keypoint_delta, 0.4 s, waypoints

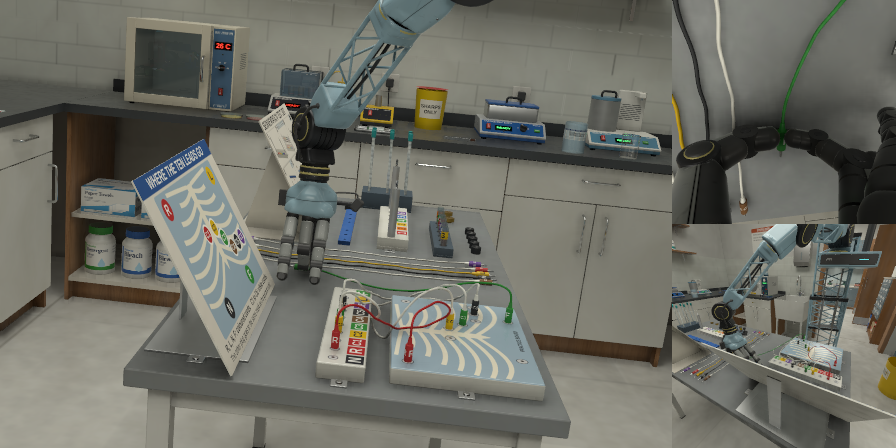R -16 486 1597, -1 99 -12, -8 -12 -99, 4, tips 0 -17 157, 30 114 165, 0 11 159, -30 115 164. Camera 1298, 2 24 97, 100 -9 0

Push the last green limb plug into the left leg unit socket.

R500459500500500496501501505t500507497i500498502m500490496r500496503
